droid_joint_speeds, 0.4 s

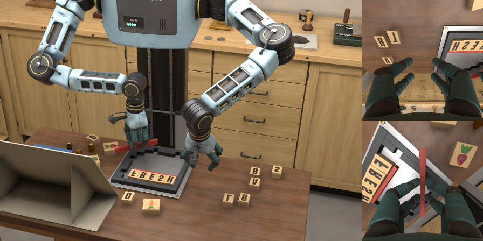R joints 40 22 -89 112 -139 91 54, 264 -11 76, -1 -1 -100, -81 -58 1, 5, tips 19 -10 131, 19 11 131, -19 10 131, -19 -11 130. L joints 81 46 -109 92 -84 81 -51, 396 234 132, -36 4 -93, -10 -99 0, 36, tips 19 26 131, 19 -26 131, -19 -26 131, -19 26 131. Torso joints 909. Base. Camera 1584 391 991, -84 -16 -51, -19 98 0

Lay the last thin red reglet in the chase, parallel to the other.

[-0.15, -0.53, 0.13, -0.60, -0.16, 0.01, 1.05, 1.00, 0.000, 0.000, 0.000, 0.000, 0.000, 0.000, 0.000, 0.000, 0.000, 0.000, 0.000, 0.000, 0.00, -0.01, 0.00, -0.01, 0.00, 0.00, 0.00, 0.68, 0.000, 0.000, 0.000, 0.000, 0.000, 0.000, 0.000, 0.000, 0.000, 0.000, 0.000, 0.000, 0.002, 0.000, 0.000, 0.000]
